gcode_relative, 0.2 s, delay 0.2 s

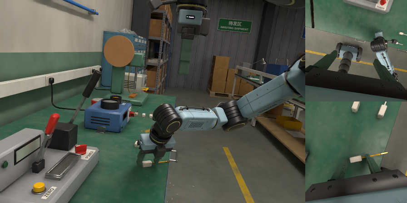R 493 -274 23, 25 -40 -88, -85 -53 0, 56. L 417 -67 372, 0 0 -100, 0 -100 0, 110. Camera 426 529 408, 9 -97 -21, -99 -11 10

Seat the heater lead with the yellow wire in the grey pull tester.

T1 G91 G1 X0.7 Y-0.4 Z4.1 A3.8 B2.1 C0.1 S55.8
